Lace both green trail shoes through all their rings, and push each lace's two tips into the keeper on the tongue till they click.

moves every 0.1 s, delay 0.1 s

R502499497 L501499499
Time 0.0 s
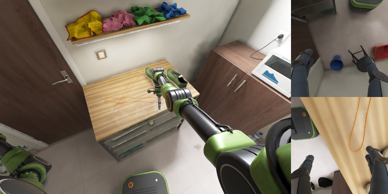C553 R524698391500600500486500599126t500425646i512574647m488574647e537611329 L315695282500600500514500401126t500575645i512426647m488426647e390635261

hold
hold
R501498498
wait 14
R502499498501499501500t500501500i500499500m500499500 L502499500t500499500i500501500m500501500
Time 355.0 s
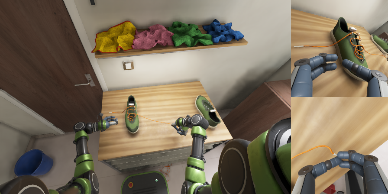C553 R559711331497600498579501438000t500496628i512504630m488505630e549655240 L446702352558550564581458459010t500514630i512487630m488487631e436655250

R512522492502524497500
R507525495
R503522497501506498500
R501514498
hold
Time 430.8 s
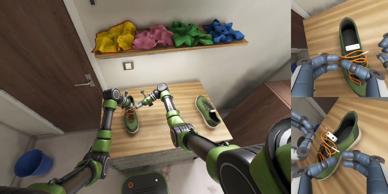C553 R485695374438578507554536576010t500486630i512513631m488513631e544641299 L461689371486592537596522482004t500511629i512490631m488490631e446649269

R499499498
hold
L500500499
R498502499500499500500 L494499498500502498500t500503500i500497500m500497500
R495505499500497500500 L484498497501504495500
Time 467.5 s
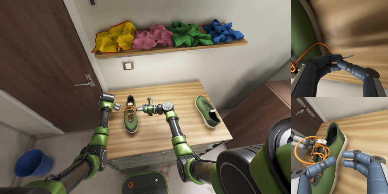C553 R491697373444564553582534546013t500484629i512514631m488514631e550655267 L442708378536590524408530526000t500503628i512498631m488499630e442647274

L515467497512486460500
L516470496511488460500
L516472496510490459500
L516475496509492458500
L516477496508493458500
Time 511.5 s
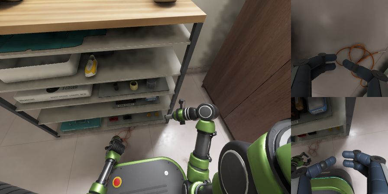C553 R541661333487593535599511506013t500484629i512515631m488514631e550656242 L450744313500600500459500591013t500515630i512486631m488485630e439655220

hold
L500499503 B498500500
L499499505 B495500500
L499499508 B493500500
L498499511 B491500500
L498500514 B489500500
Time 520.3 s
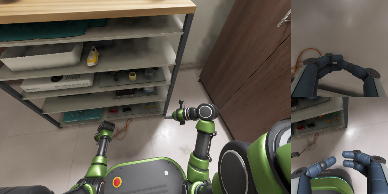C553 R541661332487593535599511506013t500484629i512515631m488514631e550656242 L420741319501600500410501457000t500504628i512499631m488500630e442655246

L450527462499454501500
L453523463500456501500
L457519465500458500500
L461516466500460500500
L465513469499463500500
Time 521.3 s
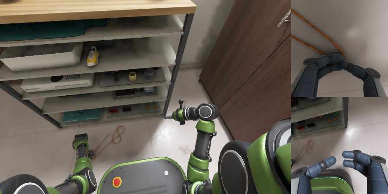C553 R541661332487593535599511506013t500484629i512515631m488514631e550656242 L391757296500600500487500401000t500504628i512499631m488500630e432654252

L499502500
hold
hold
hold
hold
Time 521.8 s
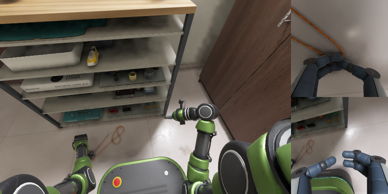C553 R541661332487593535599511506013t500484629i512515631m488514631e550656242 L391758296500600500488500401000t500504628i512499631m488500630e431653254

hold
hold
L500499501
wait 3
Li500509494
Lt500494495i500504496m500503496
Lt500504499i500494499m500493499
Lt500511501i500487500m500486500
Lt500512502i500487501
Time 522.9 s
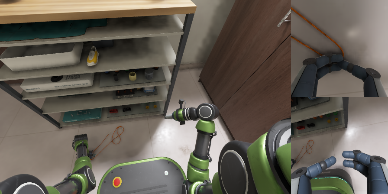C553 R541661332487593535599511506013t500484629i512515631m488514631e550656242 L391758296500600500488500401000t500505628i512498630m488498630e431653254

Lt500508502
Lm500496501
Li500499500
hold
hold
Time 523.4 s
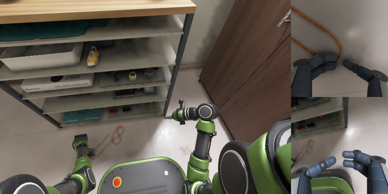C553 R541661332487593535599511506013t500484629i512515631m488514631e550656242 L391758296500600500488500401013t500516630i512485631m488486631e431653254

L500498500
L500493500
L501486500
L503480502500496500500
L507478507500490500500
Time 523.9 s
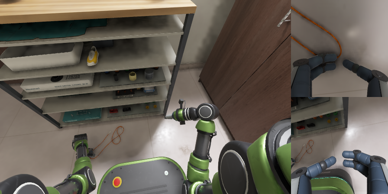C553 R541661332487593535599511506013t500484629i512515631m488514631e550656242 L391757296500600500488500401013t500516630i512485631m488486631e432654253

L514481515500478500500
L522486523500466500500
L528490529500456500500
L531492533500451500500
L533493534500448499500
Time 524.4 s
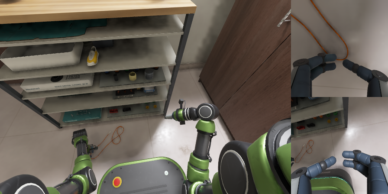C553 R541661332487593535599511506013t500484629i512515631m488514631e550656242 L397750302499600500521500402013t500516630i512485631m488486631e432654254

L534493535500447499500
L534493535500447499500
L535494535501447499500
L534494536501446499500
L534493536501446499500
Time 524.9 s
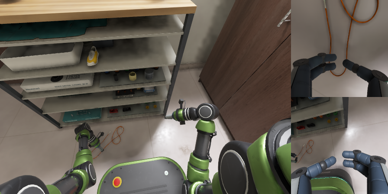C553 R541661332487593535599511506013t500484629i512515631m488514631e550656242 L410747316499600500580501440013t500516630i512485631m488486631e431652258

L533493534501448499500
L532494531501452499500
L526495526501460499500
L520496520501469499500
L512497513501480499500
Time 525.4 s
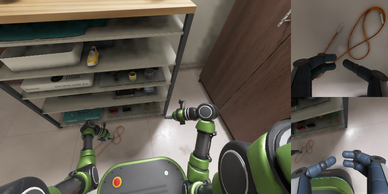C553 R541661332487593535599511506013t500484629i512515631m488514631e550656242 L423745329499600499600501505013t500516630i512485631m488486631e435653256

hold
hold
hold
L500499500501500500500
hold
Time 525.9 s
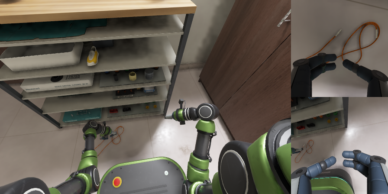C553 R541661332487593535599511506013t500484629i512515631m488514631e550656242 L426745333500600499597500523013t500516630i512485631m488486631e436654255

hold
L508508502t500499499i500501499m500501499
L516517503t500495497i500503498m500504498
L524526504500501500500t500498499i500501499m500501499
L526529504t500495498i500503499m500503499
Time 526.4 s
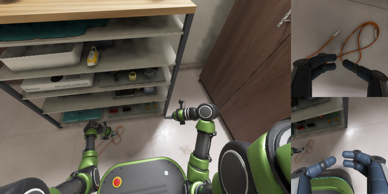C553 R541661332487593535599511506013t500484629i512515631m488514631e550656242 L428747333500600500597500522010t500514629i512486630m488487630e436654256

L522527503t500493496i500506498m500506498
L515523502t500501501i500501501m500500501
L508519501t500503503i500499502
L504515501
L502510500
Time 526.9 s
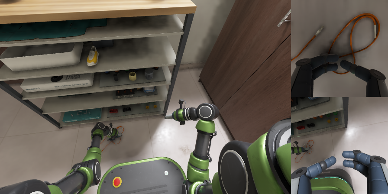C553 R541661332487593535599511506013t500484629i512515631m488514631e550656242 L436757334500600500598500522005t500511628i512489630m488489630e436652262

hold
Lt500501501
Lt500502501
Lt500502502
L499501499
Lt500503502
hold
Lt500503503m500501501
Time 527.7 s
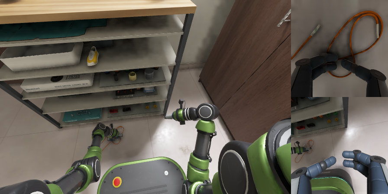C553 R541661332487593535599511506013t500484629i512515631m488514631e550656242 L436759334500600500598500522007t500512628i512488631m488488630e435651264

L500502499500501500500t500497501i500505500m500505500
Lt500496501
Li500505500m500505500
L499502499t500496501i500505500m500505500
Lt500496501i500505500m500505500
Lt500496501i500505500m500505500
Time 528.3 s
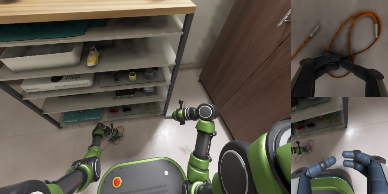C553 R541661333487593535599511506013t500484629i512515631m488514631e550656242 L437759335500600500598500521000t500509629i512495631m488494631e435651265

Lt500495501i500505500m500505500
Lt500495500
Lt500495500
Lt500499499m500502499
Lt500496497i500504497m500504497
Lt500492494i500507495m500507495
Lt500487491i500510493m500510493
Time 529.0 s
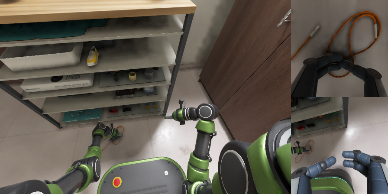C553 R541661333487593535599511506013t500484629i512515631m488514631e550656242 L437759335500600500598500521000t500507629i512499632m488498631e435651265

hold
L499498499m500508495
L499492499t500489493
L500481500
L502466501
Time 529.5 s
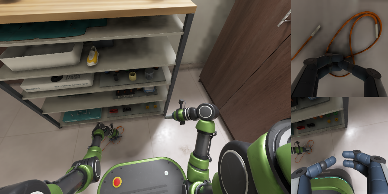C553 R541661332487593535599511506013t500484629i512515631m488514631e550656242 L436758334500600500598500521000t500505628i512499631m488501630e436651264

L503454503
L503446503
L503442504
L503439505
L503442504
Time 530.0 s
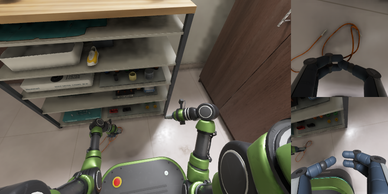C553 R541661332487593535599511506013t500484629i512515631m488514631e550656242 L437739336500600500598500521000t500505628i512499631m488501630e438654254

L503449503
L503462502
L502478501
hold
hold
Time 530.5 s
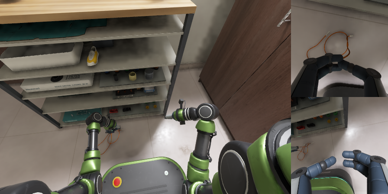C553 R541661332487593535599511506013t500484629i512515631m488514631e550656242 L438723337500600500598500521000t500505628i512499631m488501630e439655250

hold
hold
hold
hold
hold
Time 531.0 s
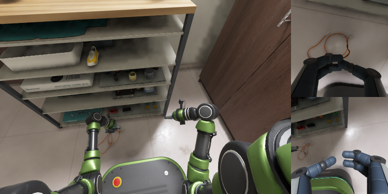C553 R541661332487593535599511506013t500484629i512515631m488514631e550656242 L438723337500600500598500521000t500505628i512499631m488501630e439655250

hold
L504488502
L509475504
L515459506
L519447507
L522440507
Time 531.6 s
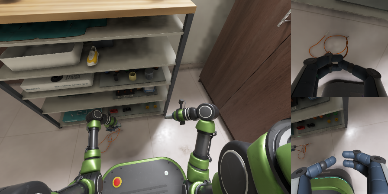C553 R541661332487593535599511506013t500484629i512515631m488514631e550656242 L442714338500600500598500521000t500505628i512499631m488501630e440655250

L523438507
L521445506
L517455505
L511471503
L505485502
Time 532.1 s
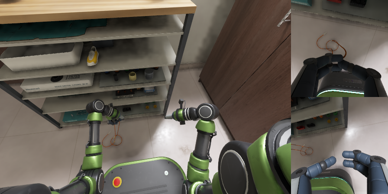C553 R541661332487593535599511506013t500484629i512515631m488514631e550656242 L450692341500600500598500521000t500505628i512499631m488501630e441654253

hold
L500498500
hold
hold
hold
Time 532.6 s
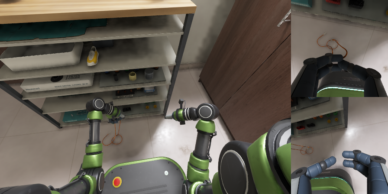C553 R541661332487593535599511506013t500484629i512515631m488514631e550656242 L450690341500600500598500521000t500505628i512499631m488501630e441654254

hold
hold
hold
hold
hold
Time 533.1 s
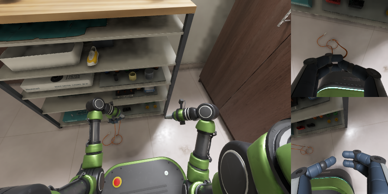C553 R541661332487593535599511506013t500484629i512515631m488514631e550656242 L450690341500600500598500521000t500505628i512499631m488501630e441654254

hold
hold
hold
hold
hold
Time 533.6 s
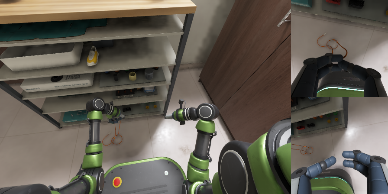C553 R541661332487593535599511506013t500484629i512515631m488514631e550656242 L450690341500600500598500521000t500505628i512499631m488501630e441654254

hold
hold
hold
hold
hold
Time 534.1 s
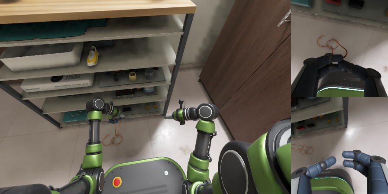C553 R541661332487593535599511506013t500484629i512515631m488514631e550656242 L450690341500600500598500521000t500505628i512499631m488501630e441654254

hold
L500488501504503498500
L501475502507507495500
L501457503513512492500
L501444505517516490500
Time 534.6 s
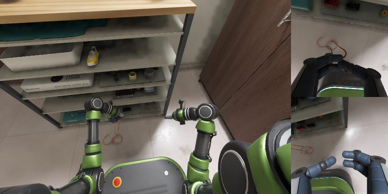C553 R541661332487593535599511506013t500484629i512515631m488514631e550656242 L451686342503600504599496516000t500505628i512499631m488501630e441654254

L501435505522519489500
L501431506525520489500
L501430505529520490500
L501430505532519491500
L501430505535518493500
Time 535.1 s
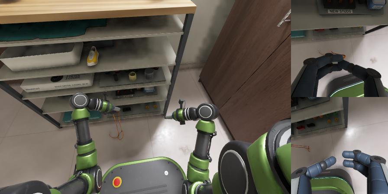C553 R541661332487593535599511506013t500484629i512515631m488514631e550656242 L452659345522592533597481486000t500505628i512499631m488501630e438654255

L501430505536517494500
L502431506536516496500
L502431506535515497500
L502431506533514499500
L502430506531513501500
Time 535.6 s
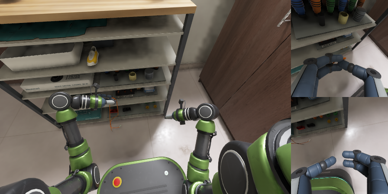C553 R541661332487593535599511506013t500484629i512515631m488514631e550656242 L453631348540564565589489457000t500505628i512499631m488501630e436653257

L502431507530512502500
L503431507529511503500
L503431507529510504500
L503430507528508505500
L502431507529507504500
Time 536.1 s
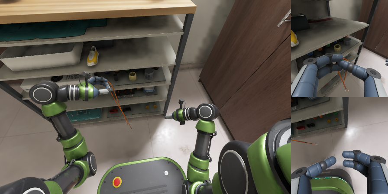C553 R541661332487593535599511506013t500484629i512515631m488514631e550656242 L454602352550535579581514443000t500505628i512499631m488501630e430649268

L502434507530506503500
L502443506528504502500
L502454504523502501500
L502470502515501501500
hold
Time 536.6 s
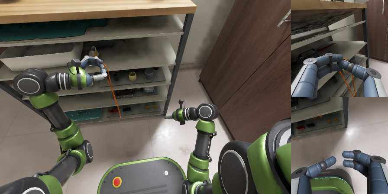C553 R541661332487593535599511506013t500484629i512515631m488514631e550656242 L455578355554507584577537448000t500505628i512499631m488501630e426643279

hold
L500498500
hold
hold
hold
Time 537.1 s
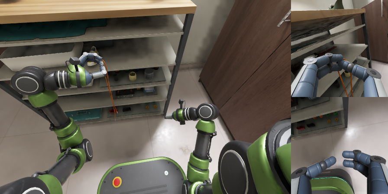C553 R541661332487593535599511506013t500484629i512515631m488514631e550656242 L455575355554504584576540449000t500505628i512499631m488501630e425643280

hold
hold
hold
hold
hold
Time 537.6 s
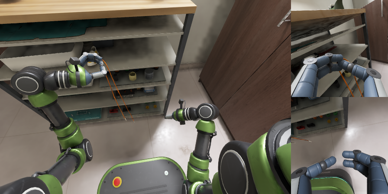C553 R541661332487593535599511506013t500484629i512515631m488514631e550656242 L455575355554504584576540449000t500505628i512499631m488501630e425643280

hold
hold
hold
hold
hold
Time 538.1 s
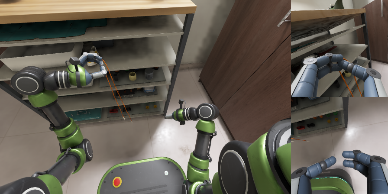C553 R541661332487593535599511506013t500484629i512515631m488514631e550656242 L455575355554504584576540449000t500505628i512499631m488501630e425643280

hold
hold
hold
hold
hold
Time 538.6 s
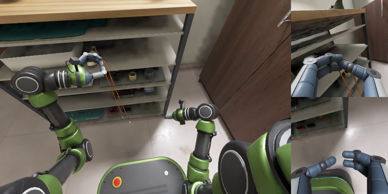C553 R541661332487593535599511506013t500484629i512515631m488514631e550656242 L455575355554504584576540449000t500505628i512499631m488501630e425643280

hold
hold
hold
hold
hold
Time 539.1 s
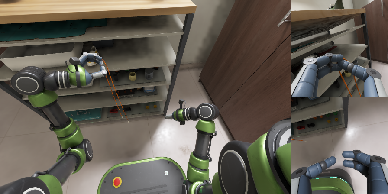C553 R541661332487593535599511506013t500484629i512515631m488514631e550656242 L455575355554504584576540449000t500505628i512499631m488501630e425643280

hold
hold
hold
hold
hold
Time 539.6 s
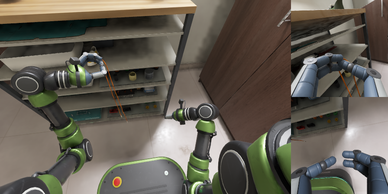C553 R541661332487593535599511506013t500484629i512515631m488514631e550656242 L455575355554504584576540449000t500505628i512499631m488501630e425643280

hold
hold
hold
hold
hold
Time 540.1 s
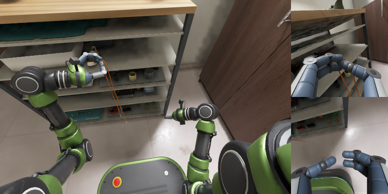C553 R541661332487593535599511506013t500484629i512515631m488514631e550656242 L455575355554504584576540449000t500505628i512499631m488501630e425643280

hold
hold
hold
hold
hold
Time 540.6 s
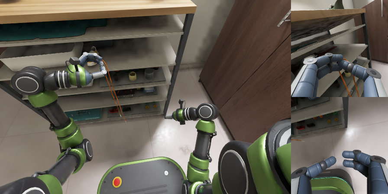C553 R541661332487593535599511506013t500484629i512515631m488514631e550656242 L455575355554504584576540449000t500505628i512499631m488501630e425643280

hold
R500499500 L500499499
R500497500e500497500 L500497499e500497499
R500493500e500493500 L500493499e500494499
R500488499e500489500 L500488499e500489499
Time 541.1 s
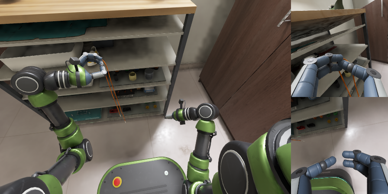C553 R541661332487593535599511506013t500484629i512515631m488514631e550656242 L455575355554504584576540449000t500505628i512499631m488501630e425643280

R500484499e500484500 L500484499e500485499
R500480499e500480500 L500480499e500481500
R500476500e500477500 L500476500e500477500
R500472500e500474501 L500472500e500473501
R500468500e501472503 L501468500e499470503
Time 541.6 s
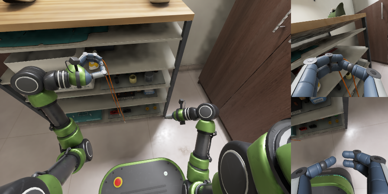C553 R541660332487593535599511506013t500484629i512515631m488514631e550657242 L455575355554504584576540449000t500505628i512499631m488501630e425644280

R500466499e501472504 L501466499e499469504
R500469499e500472502 L501468499e499471502
R500470499e500472502 L500469499e499471501
R500472500e500472501 L500471499e500472500
R500472500e500472501 L500471499e500472500
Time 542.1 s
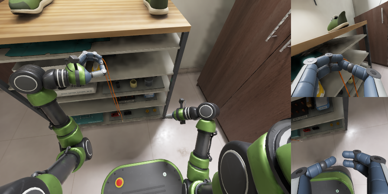C553 R541659332487593535599511507013t500484629i512515631m488514631e550657243 L455574355554504584576540449000t500505628i512499631m488501630e425643282

R500472500e500472500 L500471499e500472500
R501471499e500472500 L500471499e500472500
R501470499e500472501 L500470499e500472500
R500471499e500472500 L500472499e500472499
R500471500e500472501 L500471499e500472500
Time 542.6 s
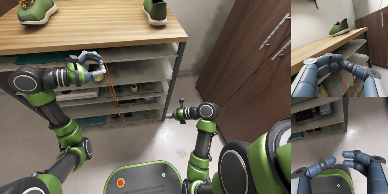C553 R541659332487593535599511506013t500484629i512515631m488514631e550657243 L455574355554504584576540449000t500505628i512499631m488501630e425643282

R500472500e500472500 L500472499e500472499
R500473499e500472500 L500472499e500473499
R500473499e500472499 L500473499e501473499
R500472499e500472500 L500471499e500472500
R500471500e500472500 L501471499e500472500
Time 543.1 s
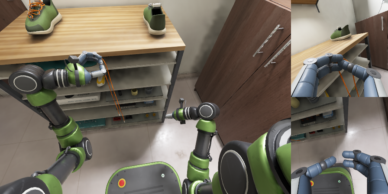C553 R541659332487593535599511506013t500484629i512515631m488514631e550657243 L455574355554504584576540449000t500505628i512499631m488501630e425643281

R500472500e500472500 L501471499e500472500
R500471499e500472501 L501471499e500472500
R500471499e500472501 L500471499e500472500
R500472499e500472500 L500472499e500472500
R501471500e500472501 L500471499e500472500
